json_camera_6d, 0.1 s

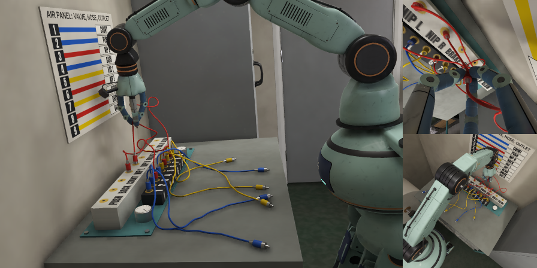R -205 -46 1135, 7 89 46, -23 -43 87, 8, tips 0 -17 147, 12 0 147, -2 6 145. Base. Camera 1271, -11 -96 -26
{"arm": {"position": [-0.205, -0.046, 1.135], "rotation": [-0.970, 0.167, -0.175, -0.232, -0.433, 0.871], "gripper": 0.008, "thumb": [0.000, -0.017, 0.147], "index": [0.012, 0.000, 0.147], "middle": [-0.002, 0.006, 0.145]}, "base": [0.000, 0.000, 0.000]}

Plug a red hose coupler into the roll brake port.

{"arm": {"position": [-0.206, -0.049, 1.136], "rotation": [-0.971, 0.163, -0.174, -0.229, -0.434, 0.871], "gripper": 0.021, "thumb": [0.000, 0.008, 0.133], "index": [-0.020, -0.012, 0.124], "middle": [0.020, -0.011, 0.124]}, "base": [0.000, 0.000, 0.000]}
